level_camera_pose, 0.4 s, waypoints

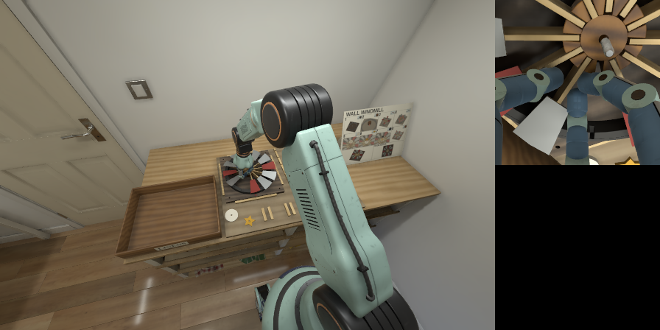R -20 666 498, -1 100 -1, 68 0 -73, 11, tips 0 -22 145, 8 4 147, -8 4 147. Base. Head -12 50. Camera 1561, 0 77 64, 100 0 0
R495666375499600499568500427011t500500500i500500500m500500500 B500500500 E500500

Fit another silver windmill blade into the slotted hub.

R495667375499600499568500427005t500509501i502502500
